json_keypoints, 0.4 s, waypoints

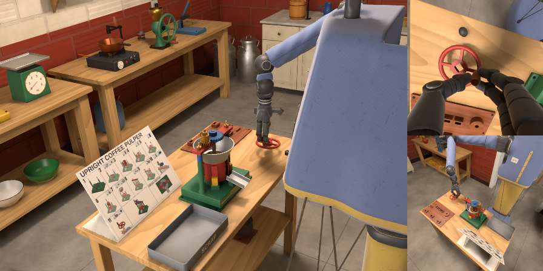R 512 -537 92, 1 0 -100, -17 99 0, 7, tips 0 -18 176, 15 13 177, -15 10 177. Base. Camera -177 1094 1057, 47 -75 -47, -86 -50 -6
{"arm": {"points": [510.6, -537.4, 211.6, 513.9, -550.6, 91.6, 509.3, -524.0, 91.6], "thumb": [0.0, -18.0, 176.1], "index": [15.2, 13.1, 176.9], "middle": [-15.2, 9.7, 177.0]}, "base": [0.0, 0.0, 0.000]}

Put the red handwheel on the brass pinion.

{"arm": {"points": [518.3, -485.3, 347.8, 520.0, -497.9, 228.0, 517.0, -478.2, 227.6], "thumb": [0.0, 3.4, 165.3], "index": [15.2, -1.7, 170.1], "middle": [-15.2, -5.0, 170.3]}}
